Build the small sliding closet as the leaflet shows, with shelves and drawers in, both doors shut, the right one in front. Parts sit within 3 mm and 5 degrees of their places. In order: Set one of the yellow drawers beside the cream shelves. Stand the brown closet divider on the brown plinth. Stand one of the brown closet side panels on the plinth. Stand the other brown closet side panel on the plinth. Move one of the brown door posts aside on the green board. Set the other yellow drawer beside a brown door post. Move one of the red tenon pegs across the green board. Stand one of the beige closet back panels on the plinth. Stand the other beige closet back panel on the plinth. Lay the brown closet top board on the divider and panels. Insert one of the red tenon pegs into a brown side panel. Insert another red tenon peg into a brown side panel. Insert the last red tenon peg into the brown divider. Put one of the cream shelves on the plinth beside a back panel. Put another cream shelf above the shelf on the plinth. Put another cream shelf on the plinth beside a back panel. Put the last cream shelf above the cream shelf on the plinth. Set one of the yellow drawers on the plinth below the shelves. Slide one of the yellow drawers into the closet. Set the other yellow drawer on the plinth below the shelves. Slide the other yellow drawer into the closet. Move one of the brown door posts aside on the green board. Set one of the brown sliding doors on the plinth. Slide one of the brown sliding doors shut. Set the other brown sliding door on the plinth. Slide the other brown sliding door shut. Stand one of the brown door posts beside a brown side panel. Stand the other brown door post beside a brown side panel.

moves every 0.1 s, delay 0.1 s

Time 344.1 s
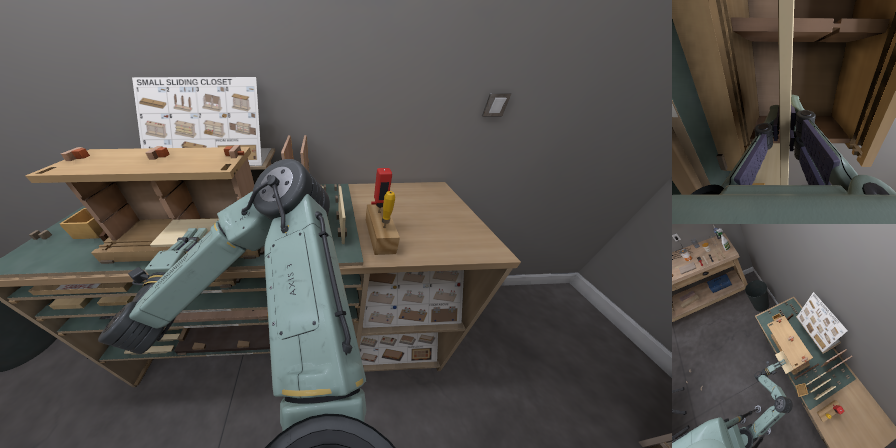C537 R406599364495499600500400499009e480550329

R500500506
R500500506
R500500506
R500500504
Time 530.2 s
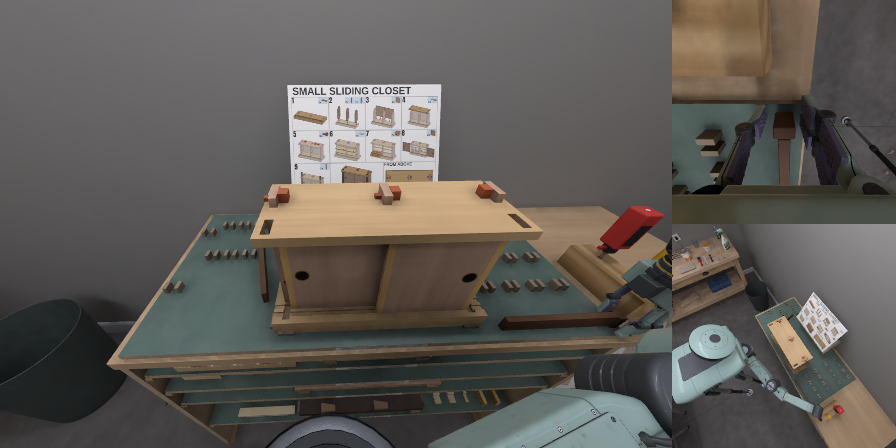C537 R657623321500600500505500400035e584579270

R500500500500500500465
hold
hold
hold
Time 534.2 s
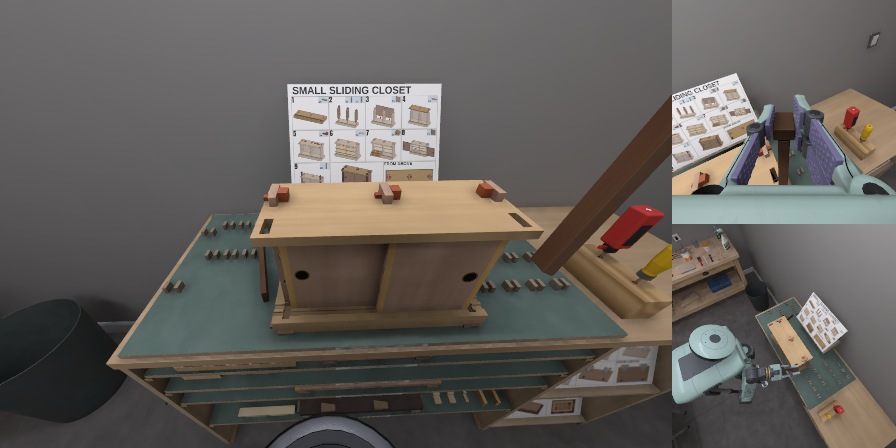C537 R583495313523521595595517473023e580564219

R473471493511486494500
R477471500511486493500
R485474515511486492500
R492481529510488492500
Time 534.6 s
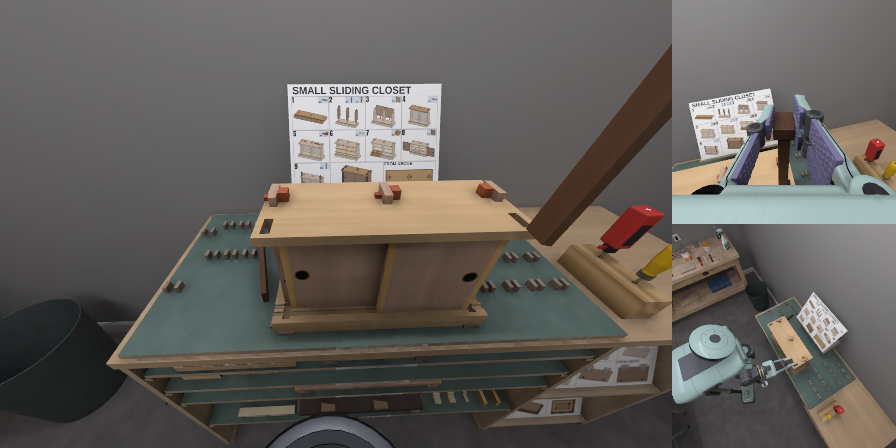C537 R575484316504505600600509495023e583567226

R494500534506490492500
R494516528503493492500e508522524
R496517516
R499510506500499498500
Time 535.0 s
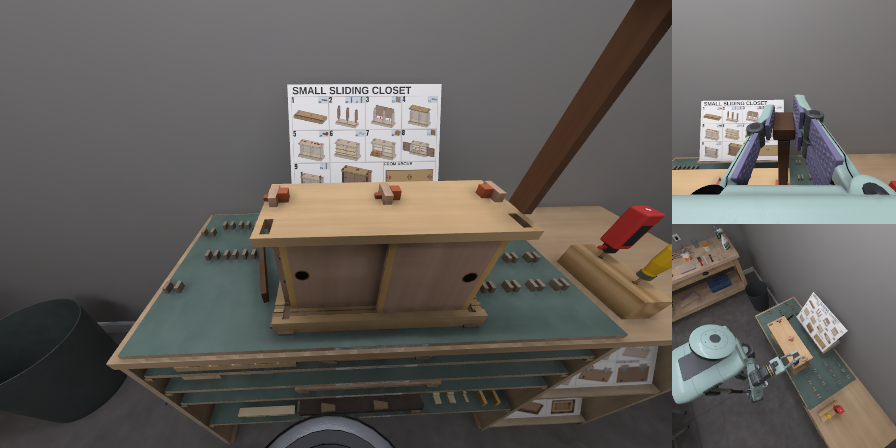C537 R573489326496500600600500504023e585574236

R499504500
hold
hold
hold
hold
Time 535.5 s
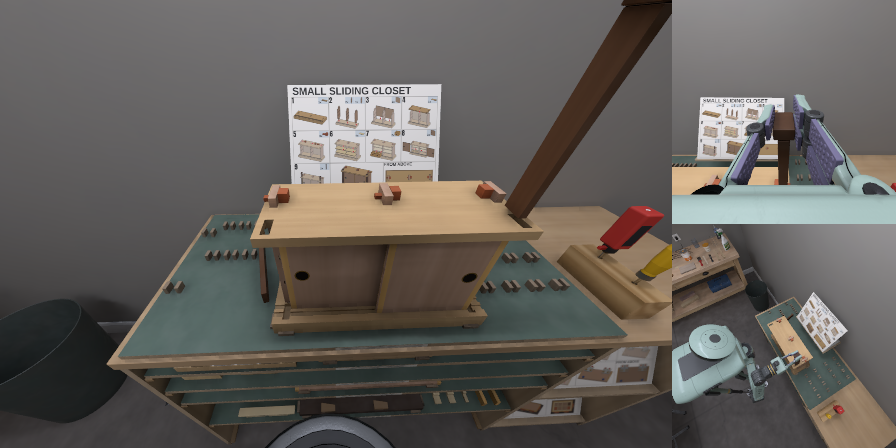C537 R572490326496501600600500504023e586574236

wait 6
R501501500499500500500
R501501500498499500500
R500501500497499500500
R500502500497499499500
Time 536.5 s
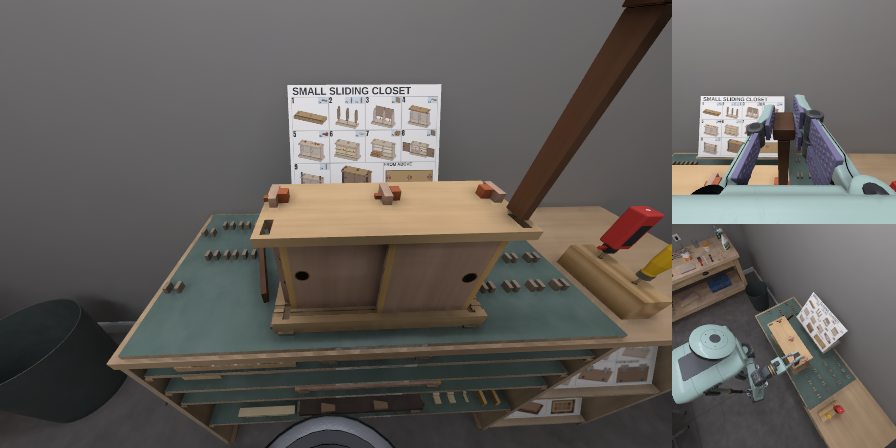C537 R573490326495503600600500505023e585573236

R500503500498500499500
R500504500499500500500
R500505500
R500506500
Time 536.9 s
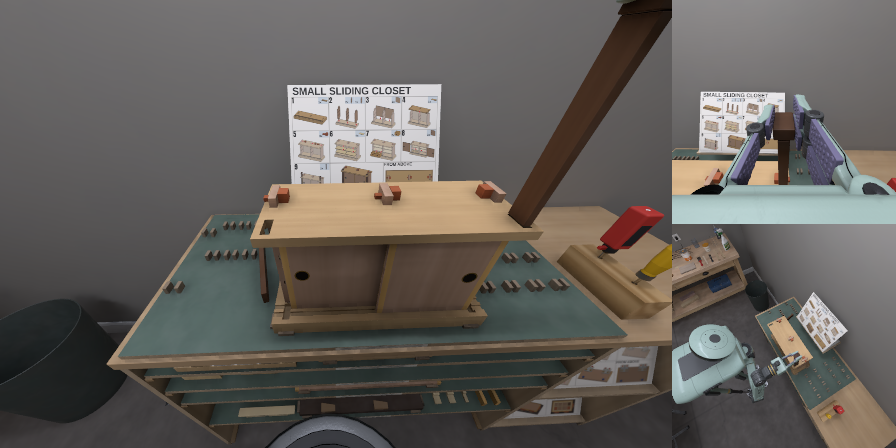C537 R573492326495505600600499505023e585574236

R500506500
R500506500
R500505500
R500505500499500500500
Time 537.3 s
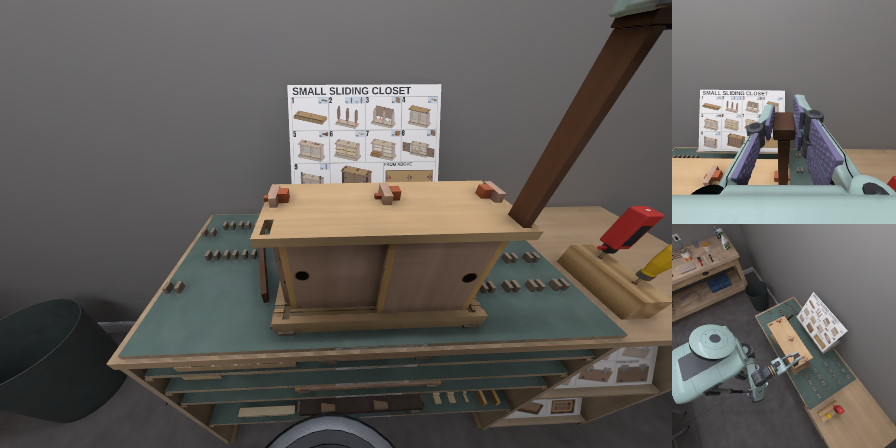C537 R573494326495505600600499505023e586576235

R500505500
R500504500
hold
R500501500
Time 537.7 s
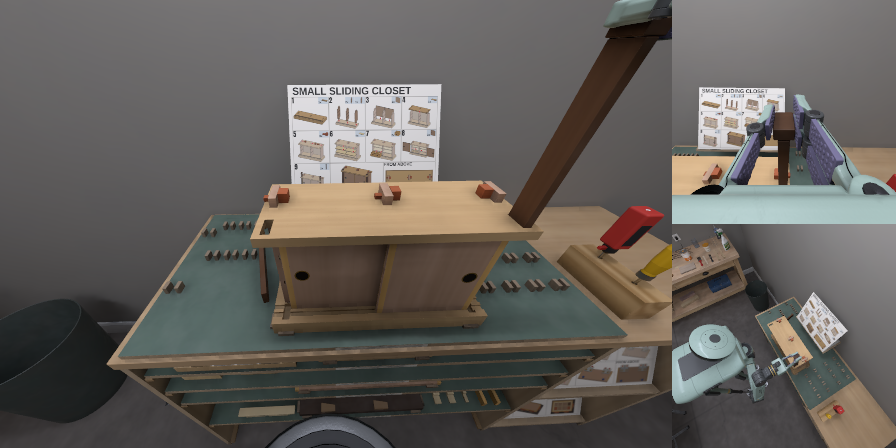C537 R573496326495506600600499505023e586577235

hold
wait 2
R500503500
R500507500
R500516500
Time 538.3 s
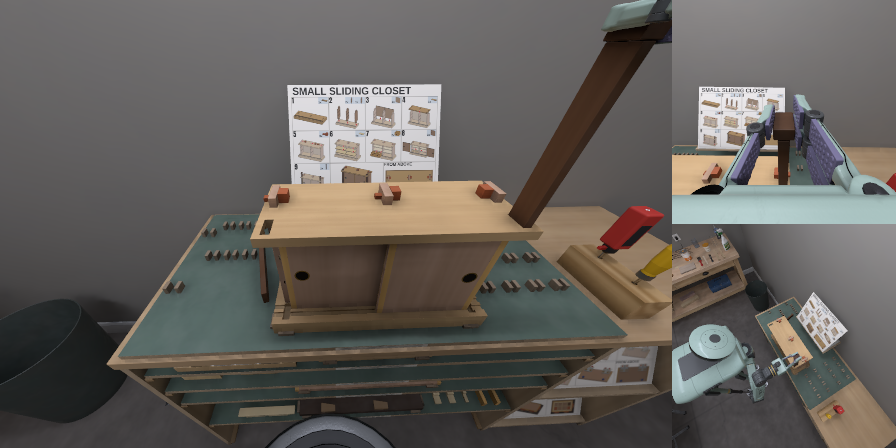C537 R573497326495506600600499505023e586579235

R500525500
R500532500
R500535500
R500537500
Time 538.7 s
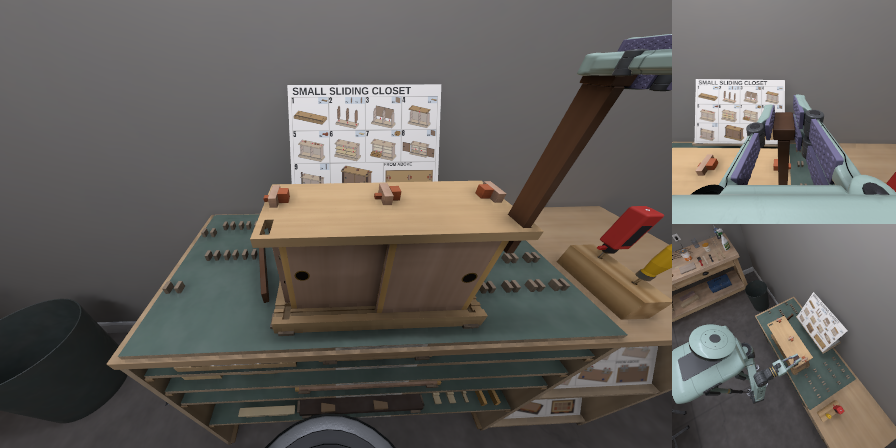C537 R573512326495506600600499505023e586591233

R500537500
R500536500
R500537500
R500537500500500500500
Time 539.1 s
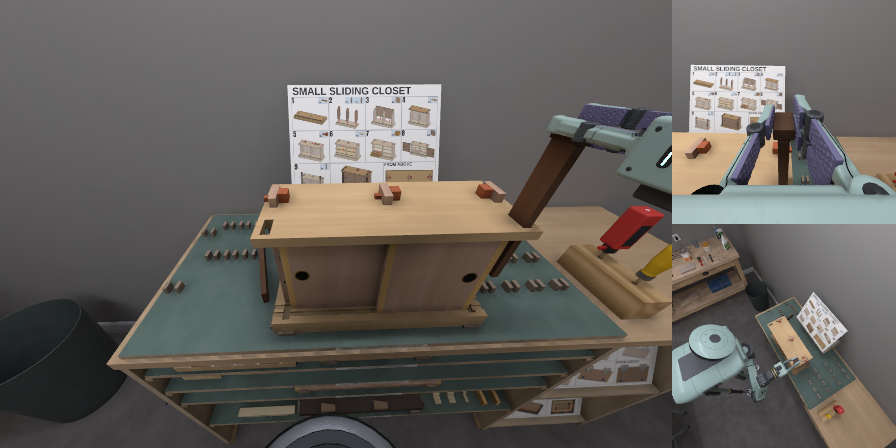C537 R573526326495506600600499505023e583606231

R500537500
R499535500
R500534500
R500528500
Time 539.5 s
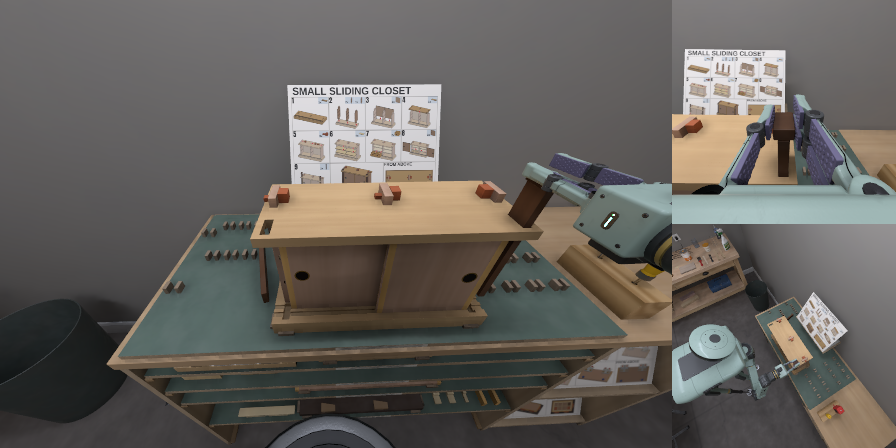C537 R573541326495505600600499505023e578621230

R500524501
R500516500500500500500
R500510500
R500505500
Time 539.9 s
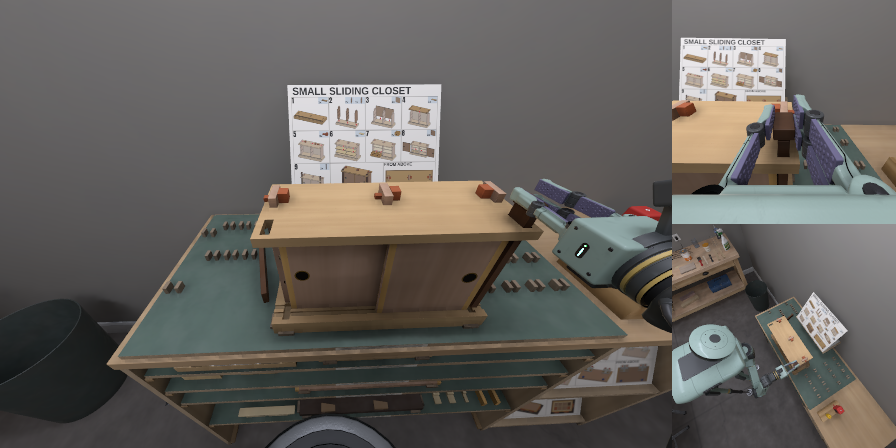C537 R573549326495505600600499505023e574629230

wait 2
R500500500
R500501500
R500502500
R500504500500499500500
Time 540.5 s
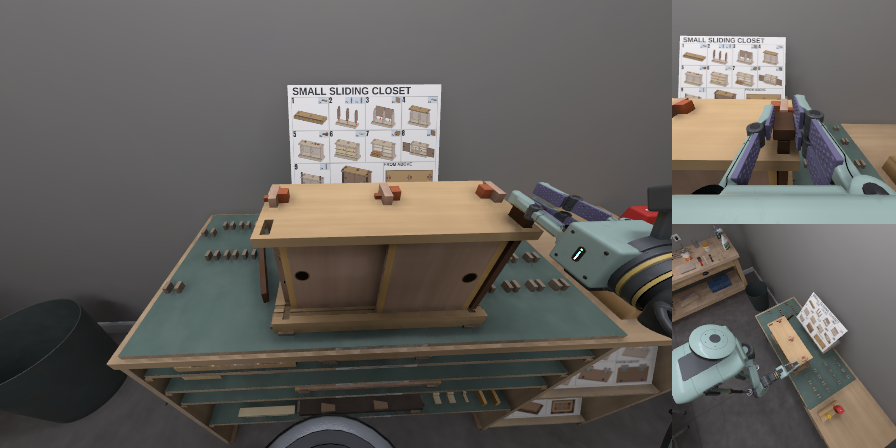C537 R573549326495505600600499505023e573630230

R500505500
R500505500
R500505500
R500506500
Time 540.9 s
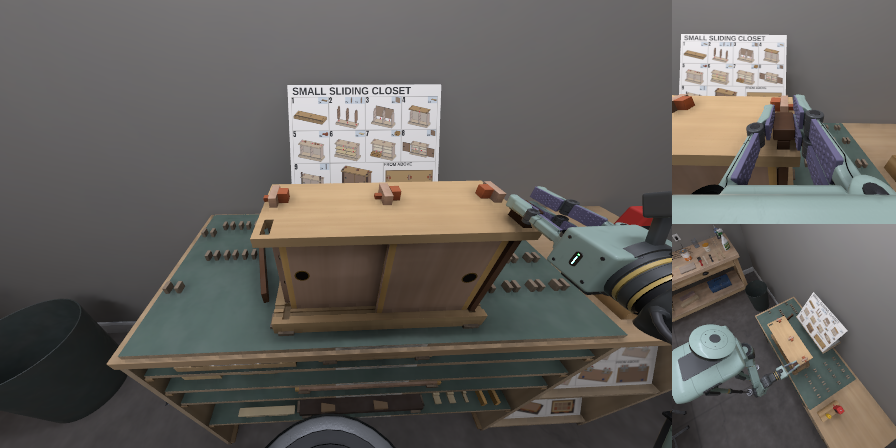C537 R573551326494505600600499506023e572632230

R500506500
R500505500
R500503500
R500500500
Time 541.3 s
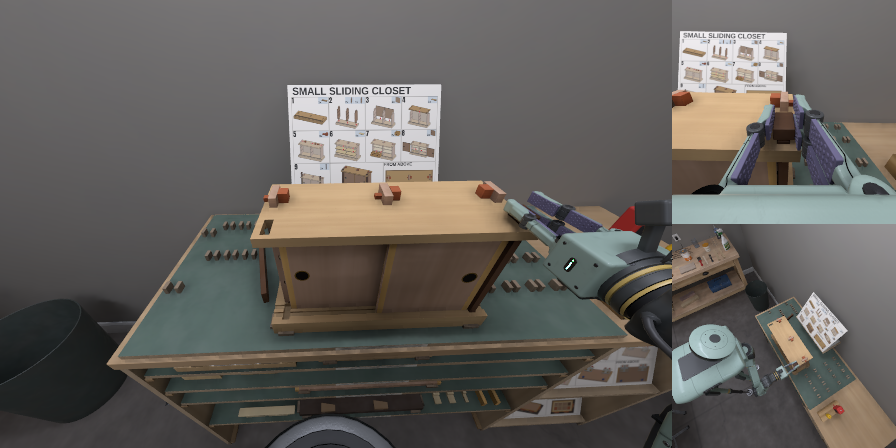C537 R573553326495504600600499505023e571634230

hold
hold
hold
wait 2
R500500500500500500517
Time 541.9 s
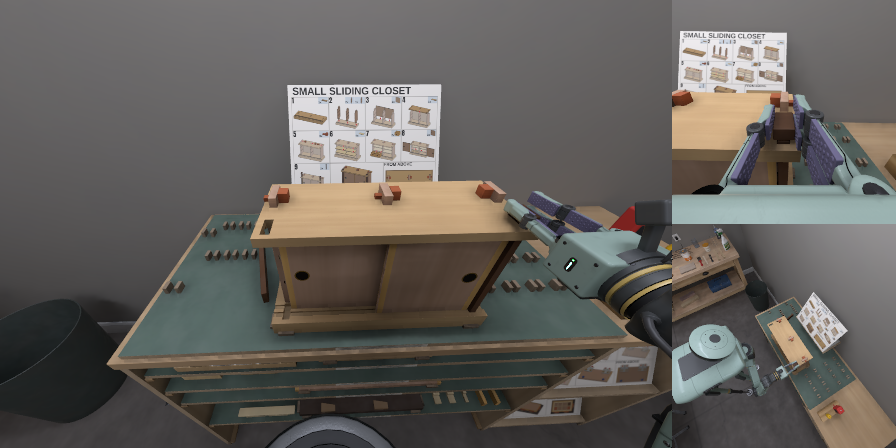C537 R573553326494505600600499506023e571633230

hold
R500500500499500500500
hold
hold
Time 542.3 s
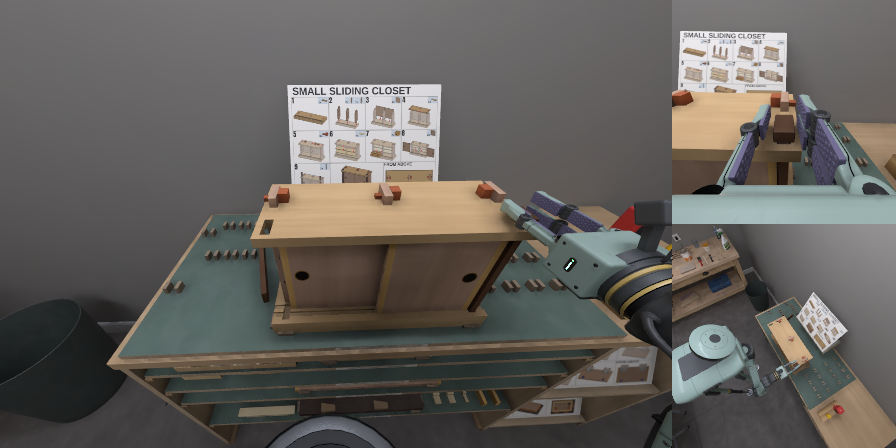C537 R573553326494506600600499506040e571633230

hold
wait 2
R501497489
R501493478
R502489469
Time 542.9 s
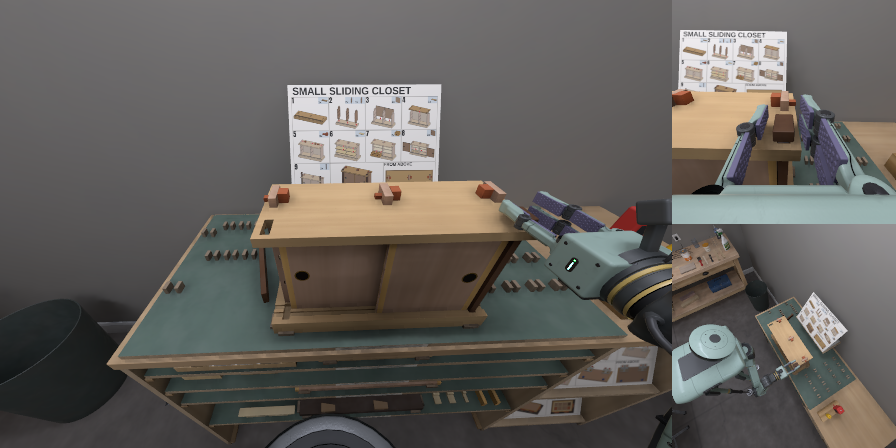C537 R573551321495505600600499505040e571632227

R502486468499500500508
R500484481496498501500
R498483501493496502500
R496482523489494503500
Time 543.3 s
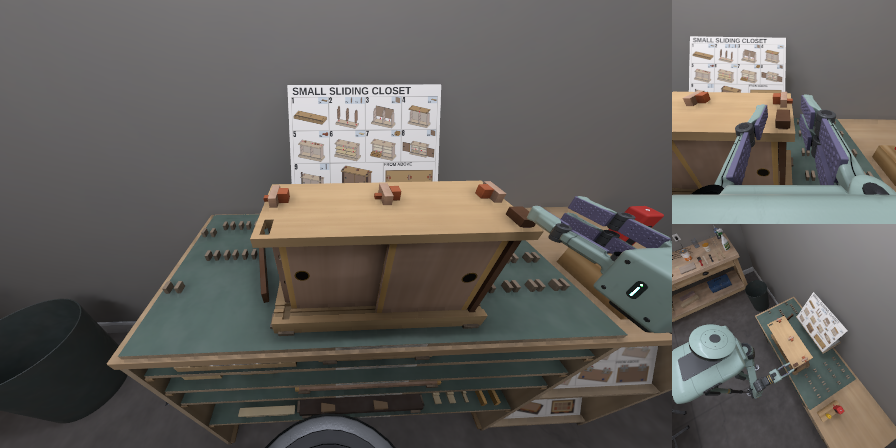C537 R573545314492511599600501508048e575624223

R495482539486493503500
R494482546485493503500
R494481548484493504500
R494482547484493504500
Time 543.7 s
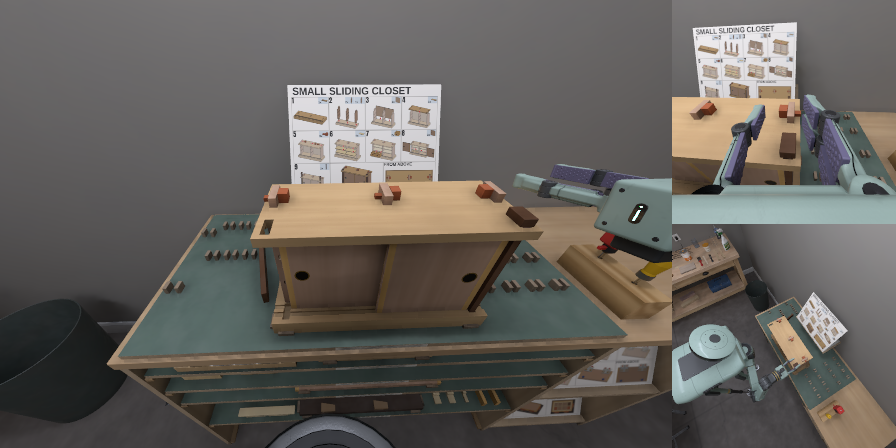C537 R571537331481531593598508518048e585599234

R494482546485493504500
R495482544486494503500
R496484539487495503500
R497488530491496502500
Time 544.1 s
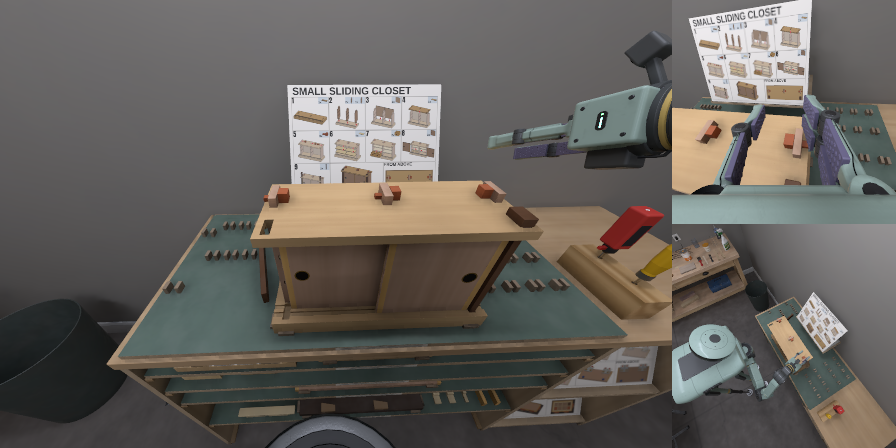C537 R568530349470549582595518525048e586576250

R498493519495497502500
R499497509498499501500
hold
hold
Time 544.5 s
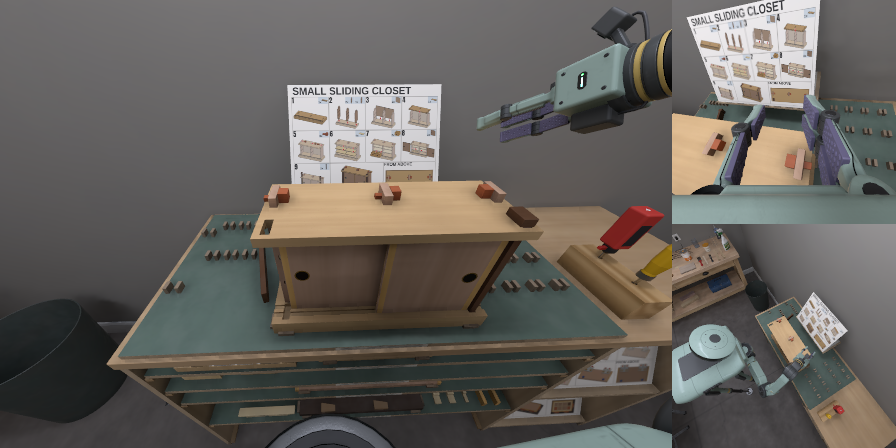C537 R568528355466553578594521526048e585570256

hold
hold
B500502500
B500505500
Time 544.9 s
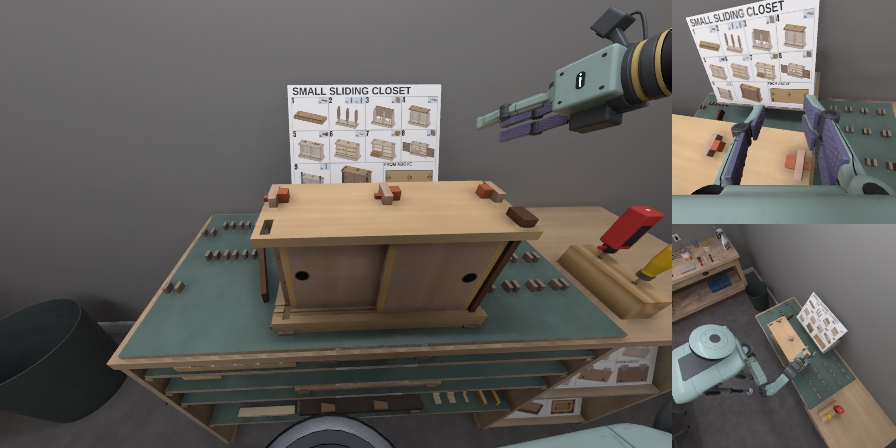C537 R568528355467552578594521526048e585571256

B500508500
B499512500
B499515500
B499519500
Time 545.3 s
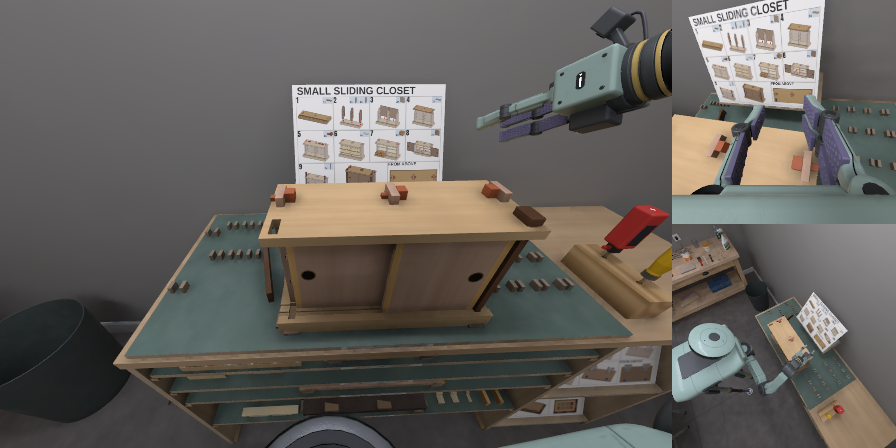C537 R568528355467552578594521526048e585571256

B500522500
B499525500
B499528501
B499530501
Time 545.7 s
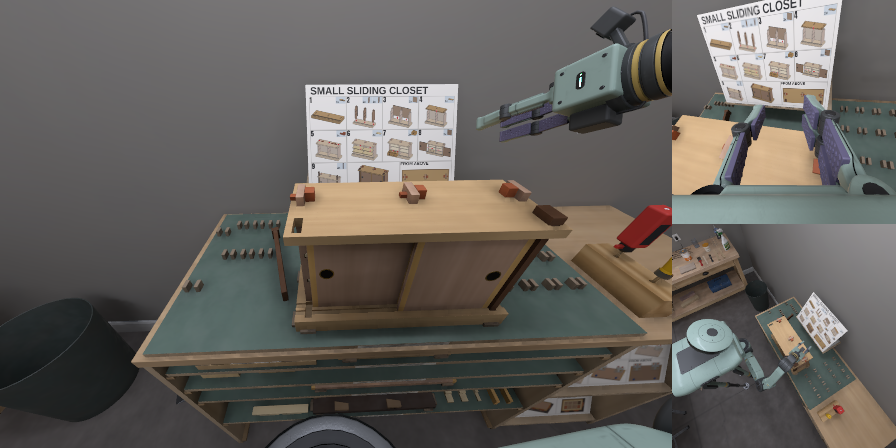C537 R568528355467552578594521526048e587571256

B499533500
B499536500
B498538500
B498539500
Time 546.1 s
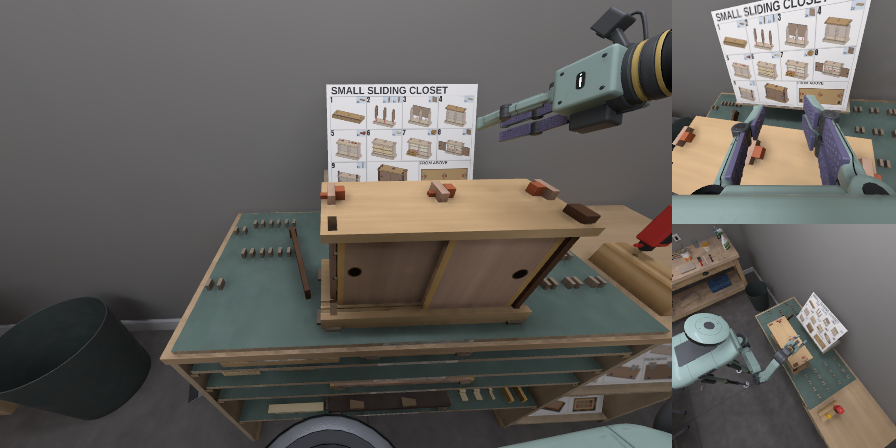C537 R568528355467552578594521526048e585571256

B498541500
B499542501
B499544501
B499546500
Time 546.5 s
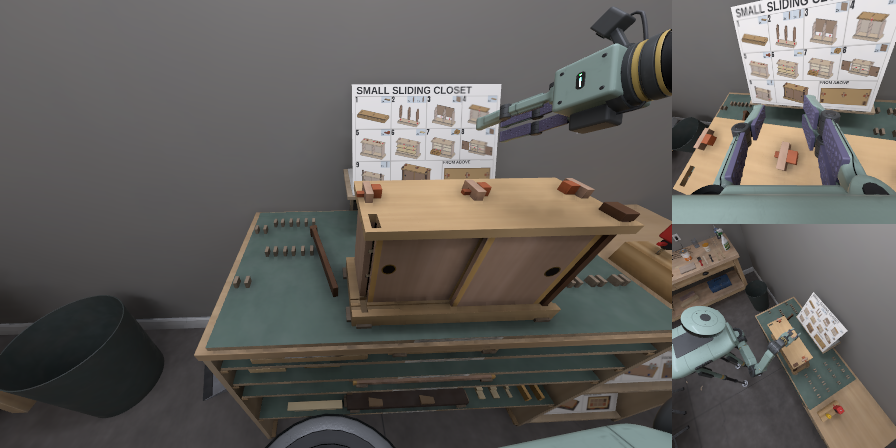C537 R568528355467552578594521526048e585571256

B498545500
B498546500
B498546501
B498546501
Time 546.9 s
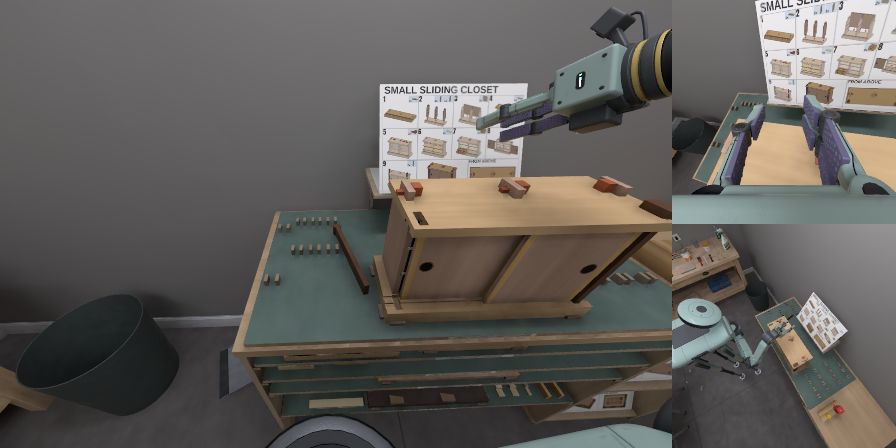C537 R568528355467552578594521526048e585571256

B498546500
B499545500
B499545500
B498544501
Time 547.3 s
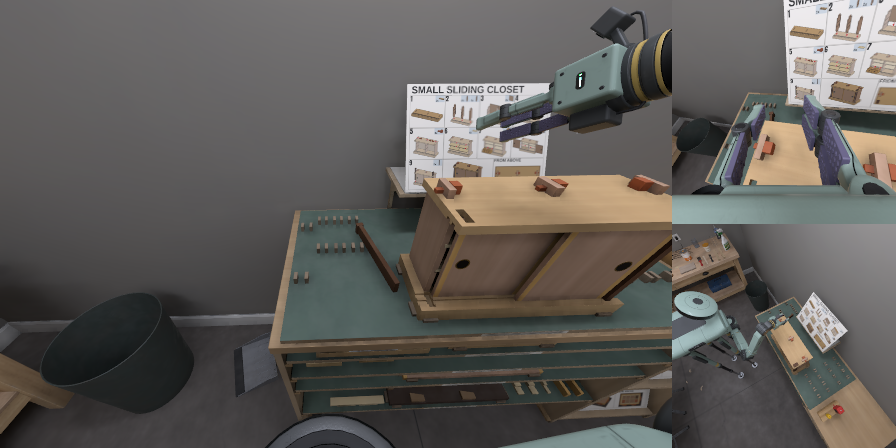C537 R568528355467552578594521526048e585571256

B498542500
B498540500
B499538500
B499537501
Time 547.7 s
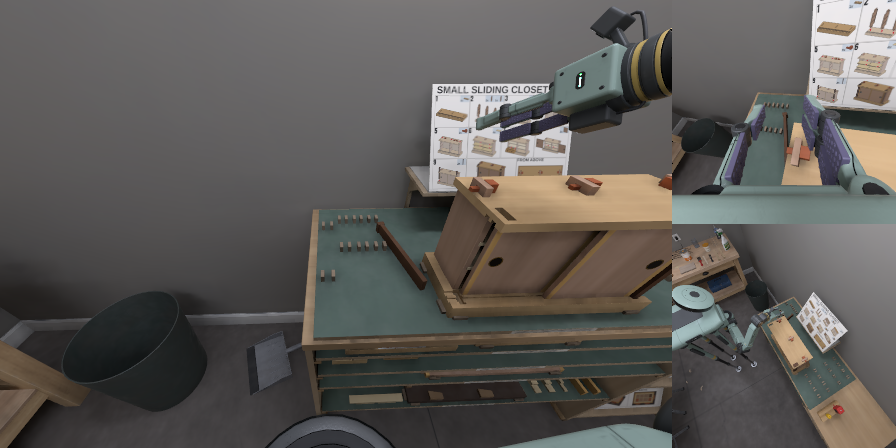C537 R568528355467552578594521526048e585571256

B499534501
B499532500
B499529500
B499526500
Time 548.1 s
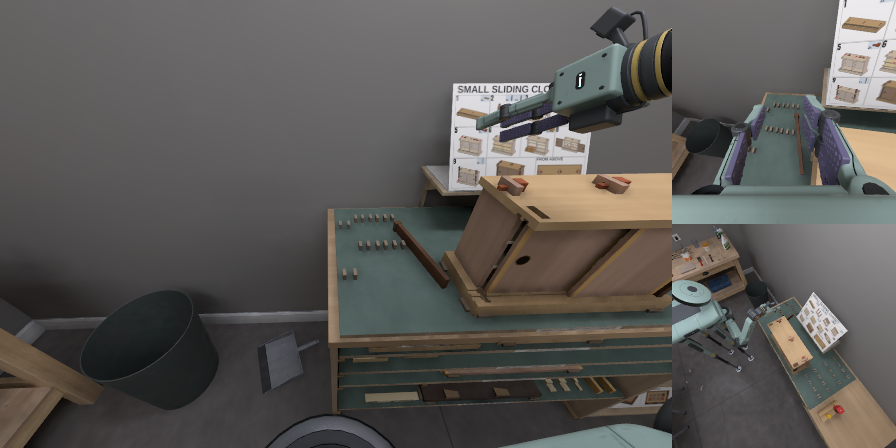C537 R568528355467552578594521526048e585571256

B499523500
B499519500
B499516500
R501500500 B500513500
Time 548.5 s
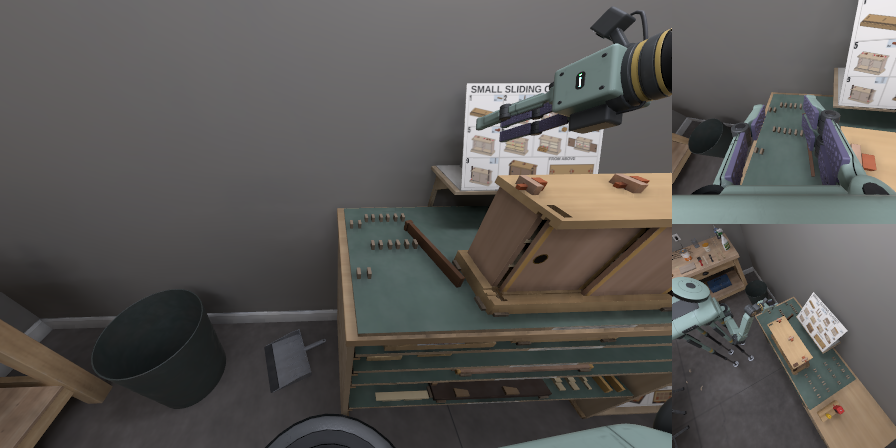C537 R568528355467552578594521526048e586571256

B500510500
B500506501
hold
hold
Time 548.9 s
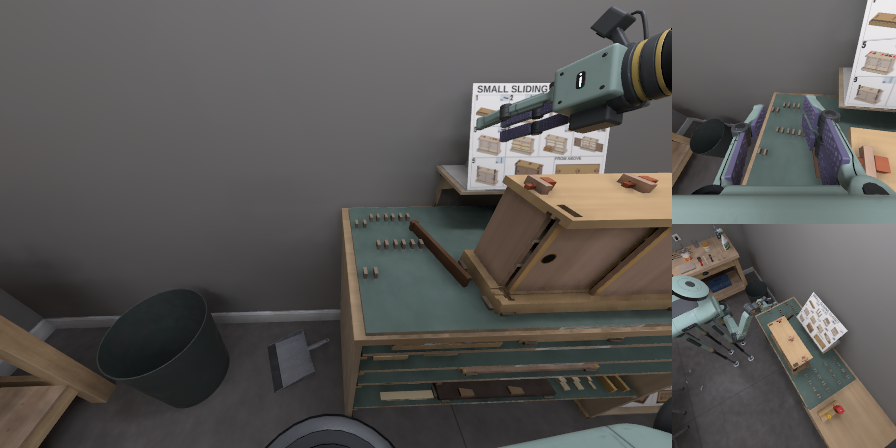C537 R568528355467553578594521526048e585571256

hold
R499507499498500499500
R496516498495499497500
R494530498491499495500
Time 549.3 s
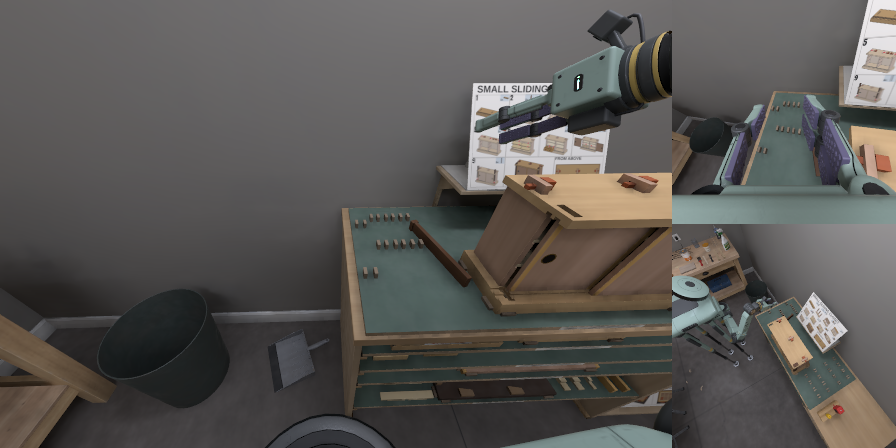C537 R567532354468557576595519526048e585571255

R492541497488499493500
R490548497486498492500
R489550499484497492500
R490547505483497492500
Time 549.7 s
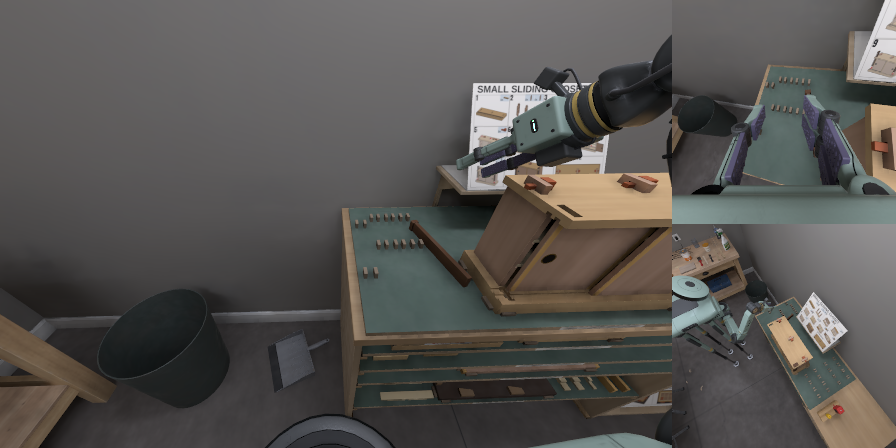C537 R563550353473573563596514525048e586573254

R490543511483497493500
R491540518482497493500
R492537525482496494500e492481529
R492533531483496495500e488475534
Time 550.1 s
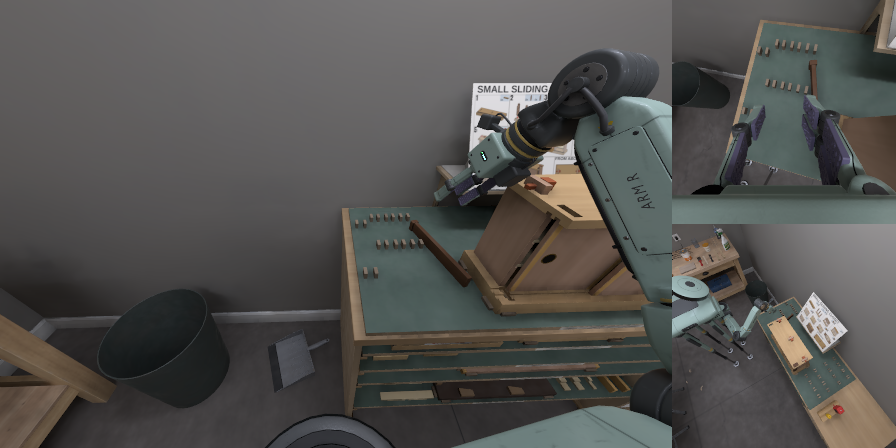C537 R559569362478590538596512527048e584568264

R493530534483496495500
R492529535483496495500e479479548
R492529535482496495500e473478550
R493528535483497495500
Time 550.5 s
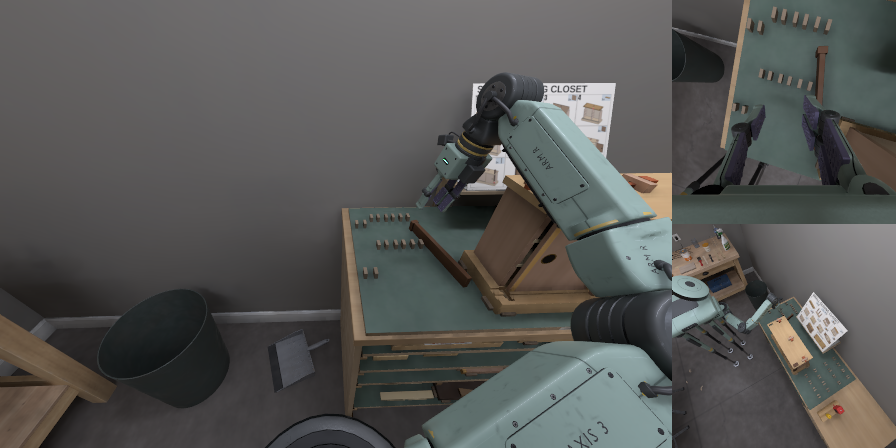C537 R556582377483598512595513530048e575559284

R494528536484497495500
R496529536486497495500
R500531537489498494500
R507530537495499493500
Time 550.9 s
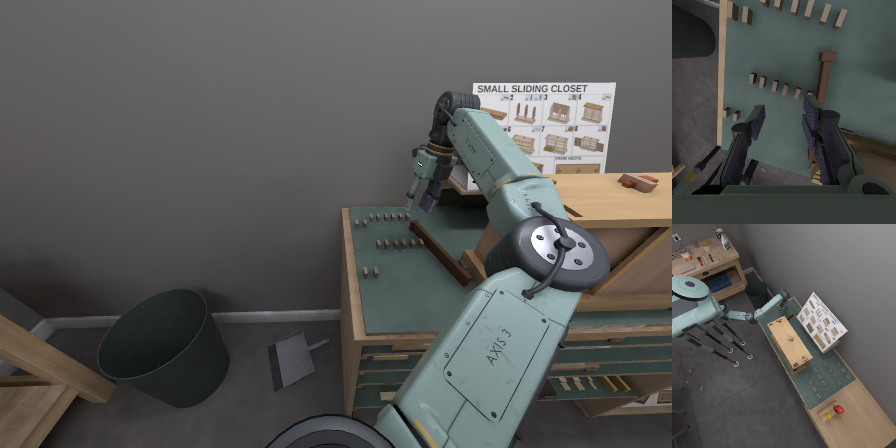C537 R555592390488599494594513531048e559559307

R513531538499500493500
R519530536504501493500
R520527533506502494500
R517521526506502495500
